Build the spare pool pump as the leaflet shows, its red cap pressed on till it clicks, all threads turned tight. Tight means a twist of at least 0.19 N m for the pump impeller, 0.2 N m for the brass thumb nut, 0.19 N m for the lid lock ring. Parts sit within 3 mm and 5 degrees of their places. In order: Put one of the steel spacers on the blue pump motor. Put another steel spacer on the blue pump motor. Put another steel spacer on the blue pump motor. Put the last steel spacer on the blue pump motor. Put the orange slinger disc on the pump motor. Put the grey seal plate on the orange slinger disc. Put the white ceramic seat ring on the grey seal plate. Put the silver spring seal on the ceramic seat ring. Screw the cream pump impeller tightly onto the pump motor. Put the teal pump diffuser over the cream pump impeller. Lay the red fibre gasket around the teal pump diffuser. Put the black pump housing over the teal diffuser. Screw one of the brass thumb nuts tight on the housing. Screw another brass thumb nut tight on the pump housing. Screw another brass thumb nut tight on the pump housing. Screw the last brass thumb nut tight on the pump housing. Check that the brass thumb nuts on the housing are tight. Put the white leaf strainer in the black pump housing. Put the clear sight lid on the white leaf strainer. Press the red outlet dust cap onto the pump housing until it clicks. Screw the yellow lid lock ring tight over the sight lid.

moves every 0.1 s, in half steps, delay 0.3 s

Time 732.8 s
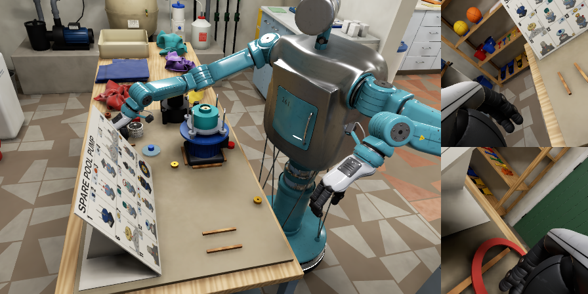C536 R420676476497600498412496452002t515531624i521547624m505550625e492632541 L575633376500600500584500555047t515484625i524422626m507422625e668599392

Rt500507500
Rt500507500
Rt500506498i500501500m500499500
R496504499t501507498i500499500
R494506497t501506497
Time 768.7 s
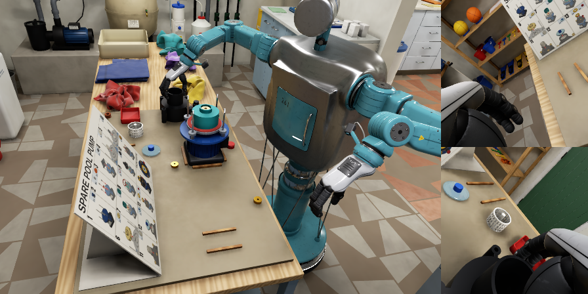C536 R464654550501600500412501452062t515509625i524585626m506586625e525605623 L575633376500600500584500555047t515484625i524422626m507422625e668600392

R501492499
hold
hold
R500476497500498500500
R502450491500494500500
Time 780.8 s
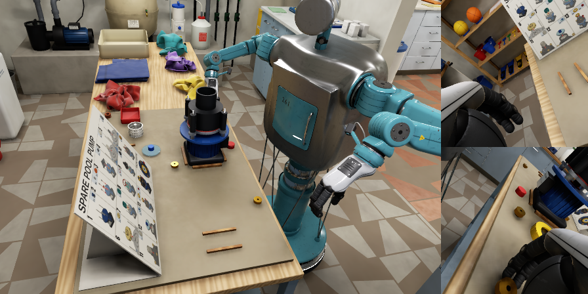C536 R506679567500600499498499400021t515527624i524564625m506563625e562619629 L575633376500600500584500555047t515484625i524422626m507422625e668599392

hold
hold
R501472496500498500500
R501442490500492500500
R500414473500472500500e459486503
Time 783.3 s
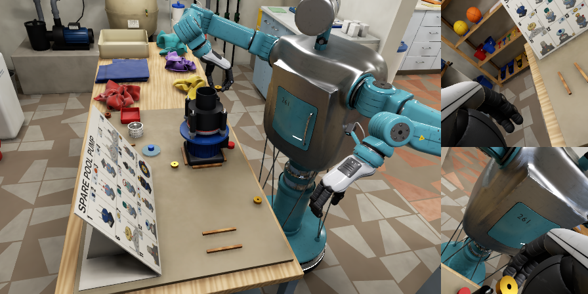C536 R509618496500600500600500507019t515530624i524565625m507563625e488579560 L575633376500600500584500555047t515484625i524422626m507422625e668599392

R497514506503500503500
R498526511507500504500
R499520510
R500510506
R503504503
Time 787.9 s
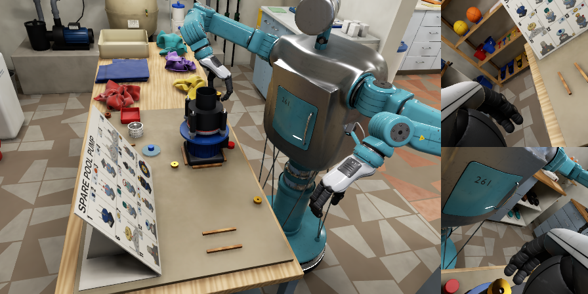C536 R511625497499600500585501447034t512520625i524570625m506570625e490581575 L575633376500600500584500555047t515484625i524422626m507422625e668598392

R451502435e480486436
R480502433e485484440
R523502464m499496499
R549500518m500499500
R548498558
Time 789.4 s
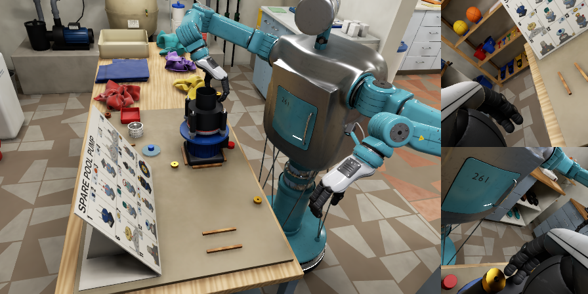C536 R509625494500600501585500447030t515524625i524570625m506570625e489581573 L575633376500600500584500555047t515484625i524422626m507422625e668598392

R450502484t501501499
R451502435e480486433
R482502431
R521502462
R549500518
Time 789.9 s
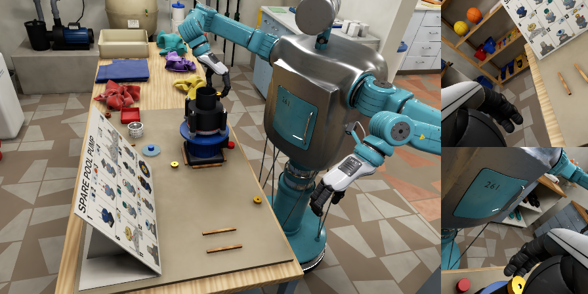C536 R507625500501600500585500447034t515524624i524571626m507576627e491583582 L576633376500600500584500555047t515484625i524422626m507422625e668599392

R548498558
R512500563
R475500539t504505500
R450500484t501502500e494496480
R451500435e480484433
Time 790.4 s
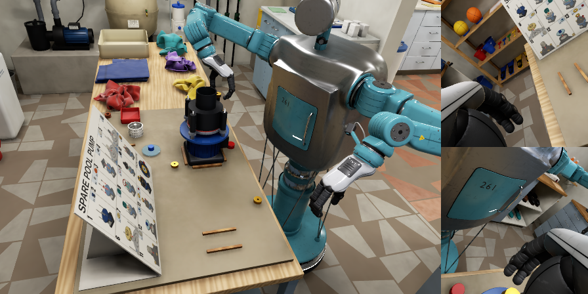C536 R512625502500600500585500447032t514522624i524569625m506569625e492583583 L575633376500600500584500555047t515484625i524422626m507422625e668599392

R482502431e485482440
R521504462
R549500518
R548498558
R512500563t502501500
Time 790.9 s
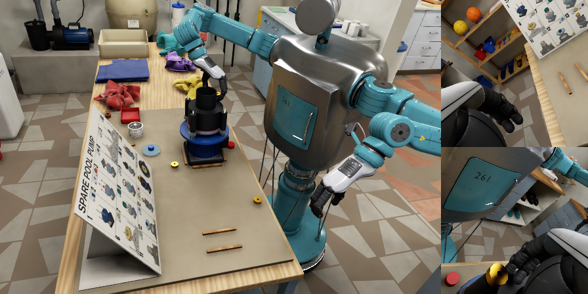C536 R507626493500600501585500447030t515524624i524570625m506570625e489581573 L575633376500600500584500555047t515484625i524422626m507422625e668598392

R476500541t504505500
R451500482t501501500
R451502435e480486433
R480502433e485482437
R521502462e495488470
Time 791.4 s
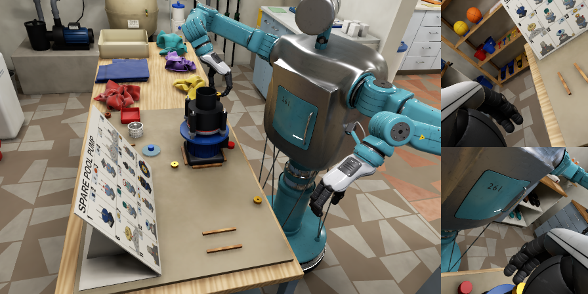C536 R509625504500600500585500447032t515524624i524569625m507572626e492583584 L576633376500600500584500555047t515484625i524422626m507422625e668598392

R549500518e506498520
R549500559e517508562
R512500563e518512560
R475500539t504505500
R450500484t501502500
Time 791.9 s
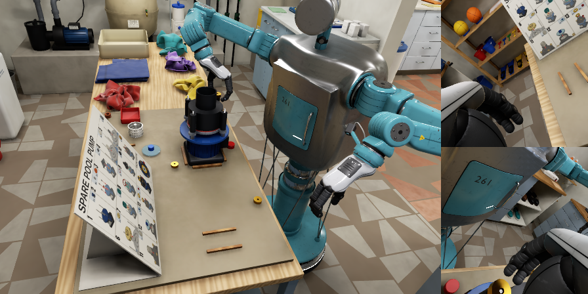C536 R512626499500600500585500447035t512520625i524569625m506569625e491582579 L575633376500600500584500555047t515484625i524422626m507422625e668599392

R449502437
R482502431
R521502462e496484472
R549500518e508492521
R548498558e517506559
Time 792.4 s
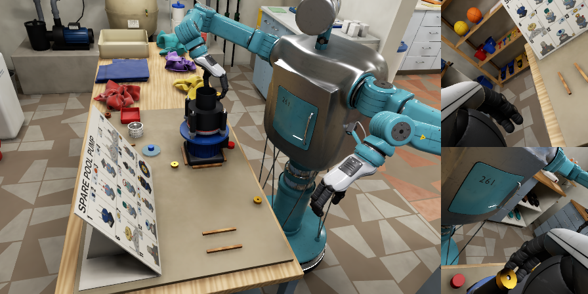C536 R505625496500600500585500447033t516524624i525574626m506571626e490582577 L576633376500600500584500555047t515484625i524422626m507422625e668599392

R514500562t502501500e518510560
R475500539t504505500
R450500484t501501500
R449502437
R480502433
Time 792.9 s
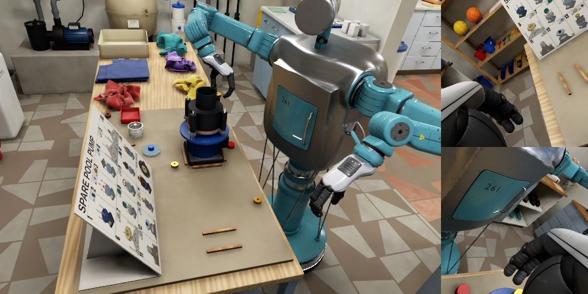C536 R511625503500600500585500447031t515523625i524569625m506569625e492582582 L575633376500600500584500555047t515484625i524422626m507422625e668598392

R521502462
R550500516e508492518
R548500558e518502560
R512500563e518512560
R476500541t503505499e510514536
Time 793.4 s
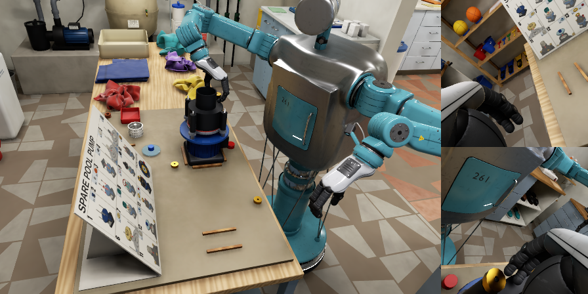C536 R510626495500600500585500447032t514522625i524570625m506569625e490581575 L575633376500600500584500555047t515484625i524422626m507422625e668598392

R451500482t501502500e492500479
R449500440e481490441
R483502454e488490459
R521502498
R529500516i499495499
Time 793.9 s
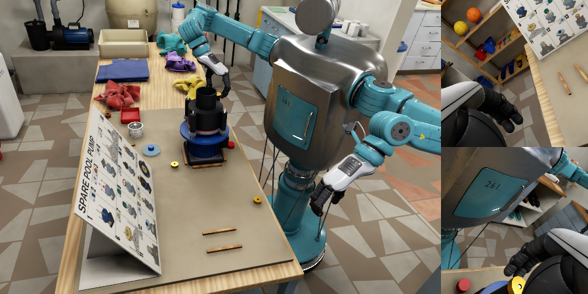C536 R506625498501600500585500448035t515524624i525575626m507573626e490582578 L576633376500600500584500555047t515484625i524422626m507422625e668599392

Rt500499500
Ri499500500
Ri500501500
R500500497
R499500477
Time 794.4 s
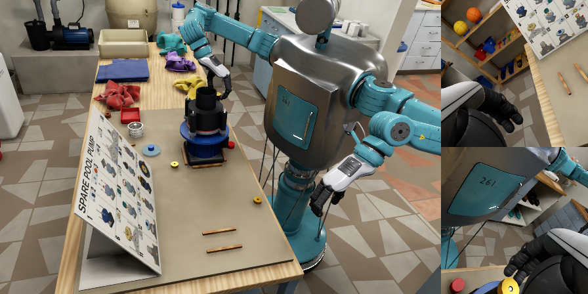C536 R509626498500600500585500447030t515524625i524569625m506569625e490581578 L575633376500600500584500555047t515484625i524422626m507422625e668598392

R500500462m500501500
R517500499
R533500550
R511500565e519506561
R478500542t504505499
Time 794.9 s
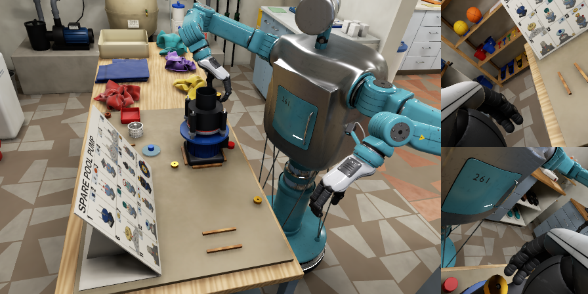C536 R509626493500600501585500447031t515523625i524570625m506570625e489581574 L575633376500600500584500555047t515484625i524422626m507422625e668598392

R450500484
R449502437t500501500
R483502436m499492498
R523502464i498493499
R550500516m500499500e508492518
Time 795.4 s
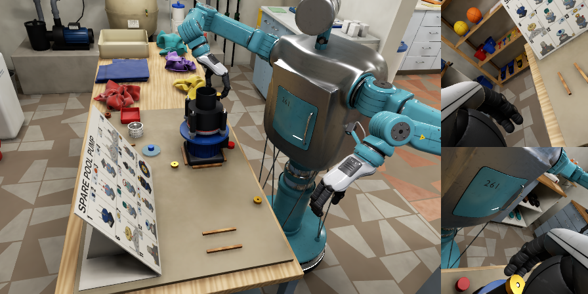C536 R506625500501600500585500447035t515524624i525573626m507576627e491582581 L576633376500600500584500555047t515484625i524422626m507422625e668599392

R549498559i500499500e518502560
R512500563e518512566
R476500541t504505499e510514536
R450500484e492500479
R449502440e481490439
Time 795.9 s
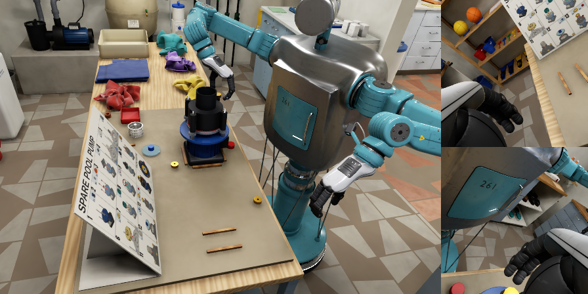C536 R512626502500600500585500447032t514522625i524569625m506570625e492582582 L575633376500600500584500555047t515484625i524422626m507422625e668599392

R483502454
R521502498m500495499
R529500516t500499501i499495500m500499500
hold
Ri500499500
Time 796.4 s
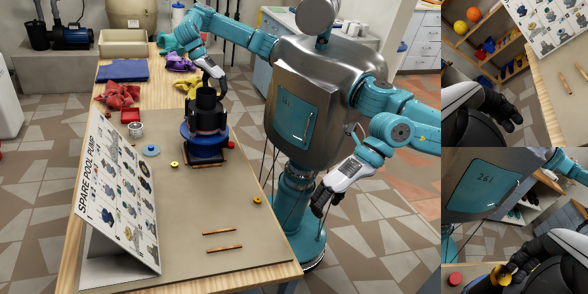C536 R506626496500600501585500447032t515524624i524572626m506570625e490581576 L575633376500600500584500555047t515484625i524422626m507422625e668598392

Ri500501500
R500496503 L497500503500502500500t500497500i500503500m500503500
R496476510500504500500 L481506518500508500500t500495500i500506500m500505500
R490456523500512500500 L459514533500516500500t500495500m500505500
R473452559500528500500 L434522554500526500500t500496499i499502499m500502499
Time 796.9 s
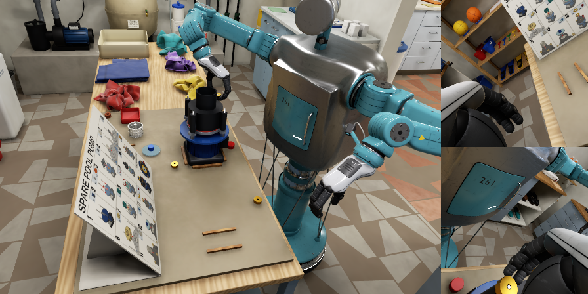C536 R509626498500600500585500447031t515523625i524570626m506570625e490581578 L575633376500600500584500554046t515484625i524423626m507423625e668598392

R457458594500546500500e548516607 L416526570500532500500t500499500i500501500m500501500
R448470612500554500500e561534616 L408528579500536500500t500499500e411504464
R448486615500554500500 L405530579500538500500
R451514612501554499500 L405532576500538500500
R450542607501554499500 L407532577500538500500
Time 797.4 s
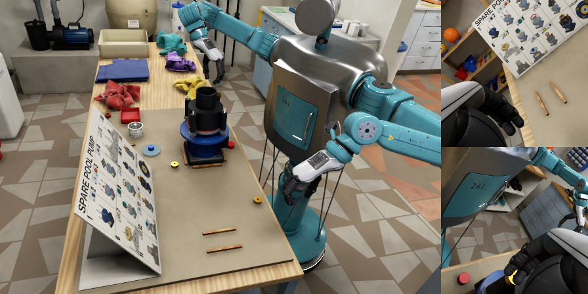C536 R500615516500600500564500424031t515523625i524570626m506570625e500585599 L557639391500600500595500532036t516479624i524428625m507428625e651600384

R456564598503554500500 L405530579500538503500
R461572586501554501500 L405530579500536503500e387512502
R470562565501542501500e564556537 L407532577500536500500e389510509
R479546546501528501500 L405530576500538500500e386514520
R490524523501514501500 L405532576501538501500e392520528
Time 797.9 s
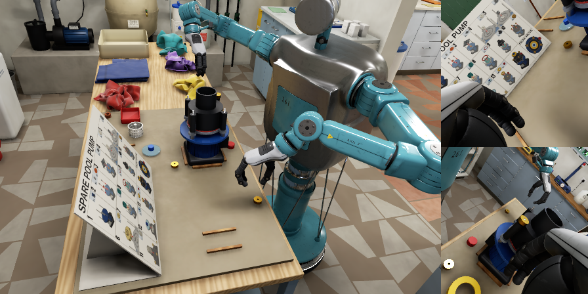C536 R488626544500600499519499402031t515523625i524570626m506570625e520603620 L532647412500600500600500498036t516478624i524428626m507428625e621603380

R496508507 L407532577500538503500e394520538
L405530576500538503500e394520550
R500500500500500500500 L404530577501536501500e396520559
L404530577501536501500
L405530576499538501500
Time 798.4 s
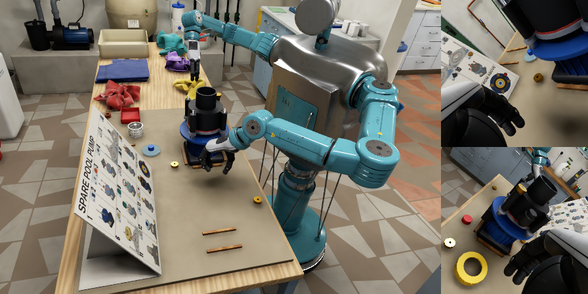C536 R485632550500600500506500400031t515523625i524570626m506570625e526609622 L506656433501600500593499462036t516478624i524428626m507428625e591608389

L408530573499536501500
L412528569500534503500
L430522555500526503500
L452514537500518503500
L477508517
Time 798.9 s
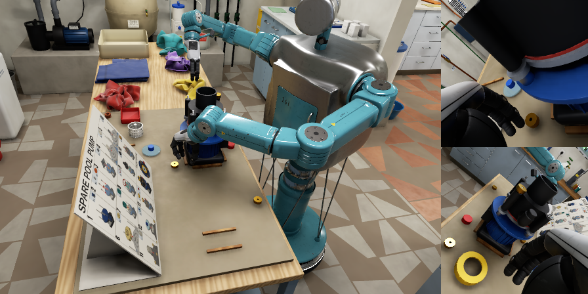C536 R485633550500600500506500400031t515523625i524570626m506570625e526609622 L481664454501600500575499434036t516478624i524428626m507428625e565614414

L493504505499502501500
L499500499
L499498499500500500500
hold
hold
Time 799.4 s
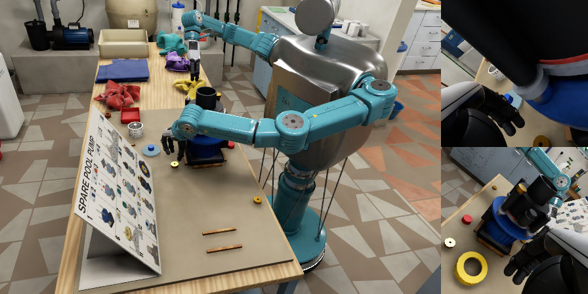C536 R485633550500600500506500400031t515523625i524570626m506570625e526609622 L475666459500600500569500428036t516478624i524428626m507428625e559615425

L499518504
L498536509
L498546511
L498546511
L499542507
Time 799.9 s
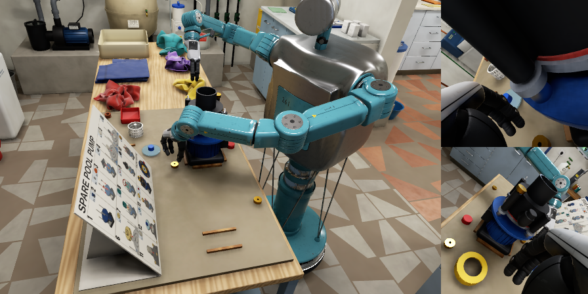C536 R485633550500600500506500400031t515523625i524570626m506570625e526609622 L475669460500600500569500428036t516478624i524428626m507428625e559615426

L500532503
L500518500
hold
hold
Lt499497500i500504500m500503500
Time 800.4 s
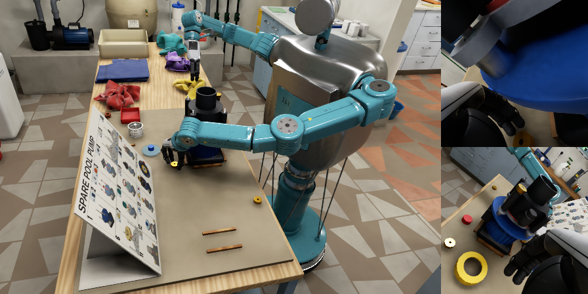C536 R485633550500600500506500400031t515523625i524570626m506570625e526609622 L474679462500600500569500428036t516478624i524428626m507428625e558621431

Lt499495500i500506500m500505500
Li500506500m500505500
Lt500495500i500506500m500505500
Lt500496500i500506500m500505500
Lt500495500i500506500m500505500
Lt500501500i499501500m500505500
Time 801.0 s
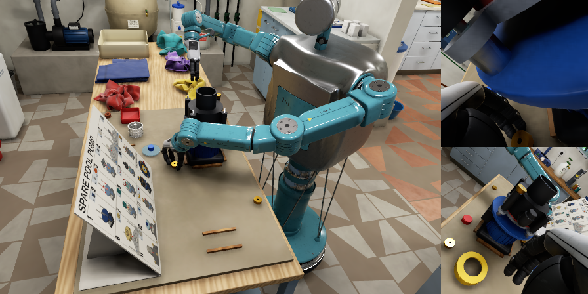C536 R485633550500600500506500400031t515523625i524570626m506570625e526609622 L474679461500600500569500428025t515474625i524435626m507433625e558621431

Lt501496499i499503499m500502499
Lt501489497i499506498m500503498
Lt502483495i499508497m500505497
Lt501485496
Lt501485496i498508498m499506498
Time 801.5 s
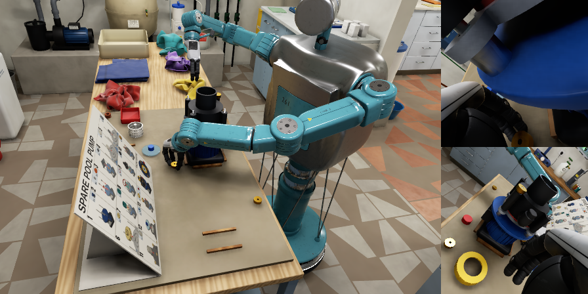C536 R485633550500600500506500400031t515523625i524570626m506570625e526609622 L474679461500600500569500428020t515473625i524438626m507437625e558621431

Lt501486496
hold
hold
L501476499501498501500
L505448491501494501500e508472459
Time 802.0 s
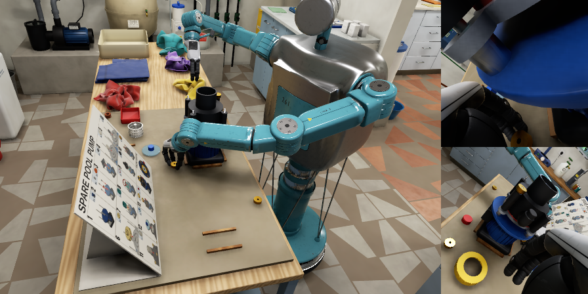C536 R485633550500600500506500400031t515523625i524570626m506570625e526609622 L474679461500600500569500428019t514471624i524438626m506437625e558621431

L519420477500480500500
L531404463500466500500
L539396457500460500500t502484496i499510497m500508497
L541394456501458499500
L538392456501458499500e543428442
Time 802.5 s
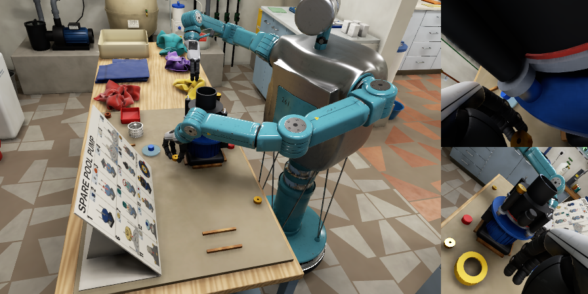C536 R485633550500600500506500400031t515523625i524570626m506570625e526609622 L477667458499600500576500435019t514471624i524438626m506437625e561616422

L539392455501458499500i498509497m500507497e539426455
L539392455501456499500e540428463
L539394455501456499500e537432472
L538398456501458499500e535436480
L535402459501462499500
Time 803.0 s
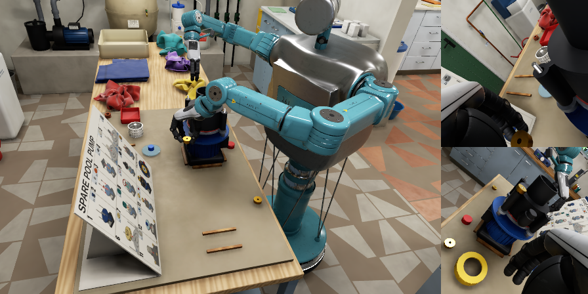C536 R485633550500600500506500400031t515523625i524570626m506570625e526609623 L489635445499600500596501474018t514471624i525439626m506437625e574594401

L530422468501470499500
L520448478499480499500
R499500499 L509474487499490499500t502486496i498507497m500506498
Lt502488497i498506498m500505498
hold
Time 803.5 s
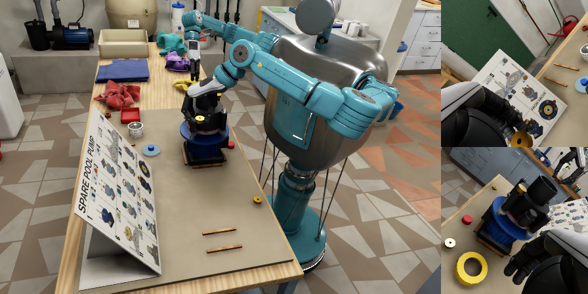C536 R485633550500600500506500400031t515523625i524570626m506570625e526609623 L497613435499600501600501503018t514471624i525439626m506437625e581582397

hold
Li499507498 B500499500
B497491500
B492478500
B487463501
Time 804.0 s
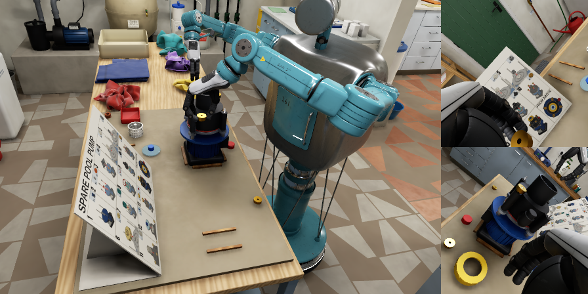C536 R485632550500600500506500400031t515523625i524570626m506570625e526608623 L497611434500600500600500506019t515471624i524438626m507437625e582580398

B485454501
B484452501
B485456500
L501500499500498500500 B488466500
B494481500
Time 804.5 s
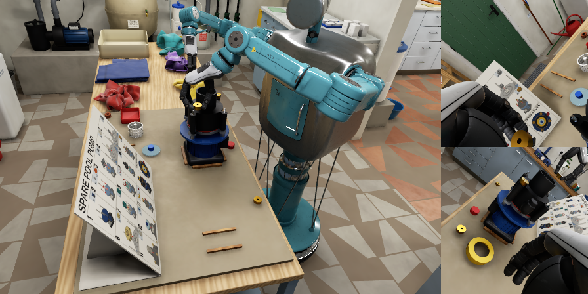C536 R480633568500600500506500400031t515523625i524570626m506570625e522608637 L493611452500600500600500506019t515471624i524438626m507437625e578580412

hold
L501502490
hold
L500498503
hold
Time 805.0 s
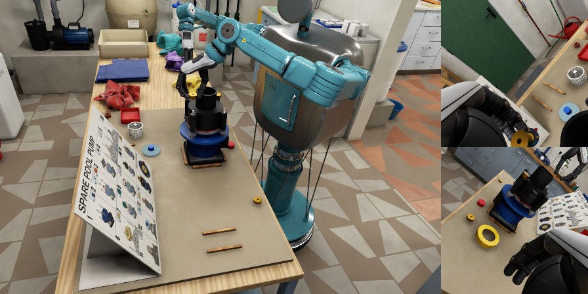C536 R477632580500600500506500400031t515523625i524570626m506570625e517609653 L489612464500600500600500507019t515471624i524438626m507437625e574580428

hold
hold
hold
L501514501
L503530500
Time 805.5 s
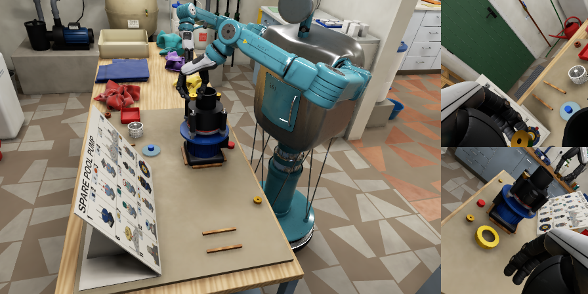C536 R477632580500600500506500400031t515523625i524570626m506570625e517608652 L489611464500600500600500507019t515471624i524438626m507437625e574580428

L503534497
L503528497
L501516499
hold
hold
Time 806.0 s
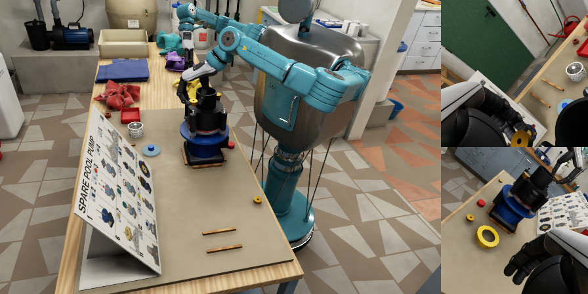C536 R477633580500600500506500400031t515523625i524570626m506570625e517608652 L490617464500600500600500507019t515471624i524438626m507437625e575583427

L499512510501500499500
L499524518503500497500
L502520513
L503510503
L501504496
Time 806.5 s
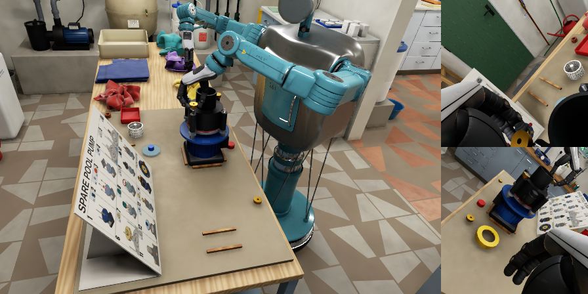C536 R477632580500600500506500400031t515523625i524570626m506570625e517608653 L490621466501600501600499507019t515471624i524438626m507437625e574585427

L497502494
L494500497
L496500502
L499502504
L502502504
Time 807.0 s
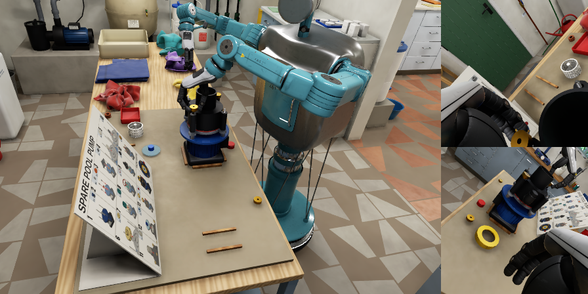C536 R477632580500600500506500400031t515523625i524570626m506570625e517608653 L490622466501600501600499507019t515471624i524438626m507437625e574586426

L503502503
L503504500
L501506499
Lt502486496i499508498m499506498
Lt502484495i498509497m499507497
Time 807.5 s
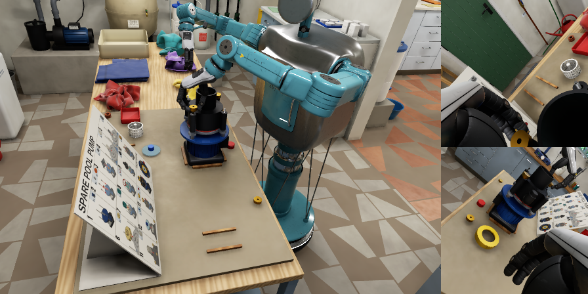C536 R477633580500600500506500400031t515523625i524570626m506570625e517608652 L490623466501600501600499507019t515471624i524438626m507437625e574586426

L500502500
Lt502489497i499507498m500505498
Li499507498
L501500501500504500500
L501504501499530499500
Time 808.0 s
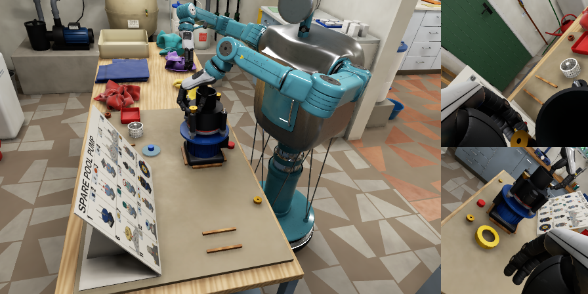C536 R477633580500600500506500400031t515523625i524570626m506570625e517608653 L490624466501600501600499507018t515471624i524438626m506437625e574587426

L500508500499558499500
L501506499501576499500t501487497i498508498m500506498
L501502499503578500500t501490497i499506498m500505498e494526500
L500500500501552501500t500497499i500502499m500502499
L500500500499520501500t500501500i500500499m500500499
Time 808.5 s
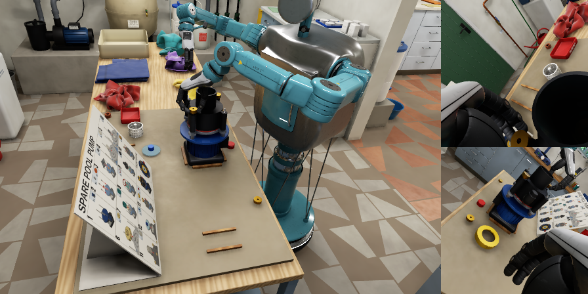C536 R477633580500600500506500400031t515523625i524570626m506570625e517608653 L490625466502600500596498470019t515471624i524438626m506437625e574591425

Lt500501500i500499500m500499500
Lt500502500i500498500m500498500
Lt500502500i500498500m500497500
Lt500505500i500494500m500495500
Lt500503500i499494500
hold
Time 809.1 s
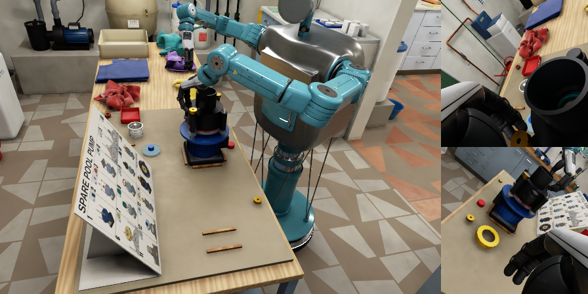C536 R477632580500600500506500400031t515523625i524570626m506570625e517608653 L490625466502600500586499449024t515474624i525435626m506434625e573593426

hold
L502500504
L502498524i500501500
L499498534500500503500
L479500497
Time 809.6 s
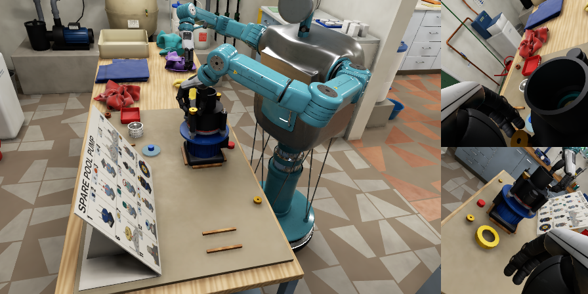C536 R477633580500600500506500400031t515523625i524570626m506570625e517608653 L490625466502600500586499449032t515477624i524430626m506430625e573593426

L467500448
L489500435t498498500
L524502459t496495499
L550500516t499498500e540496472
L551498563e521486486
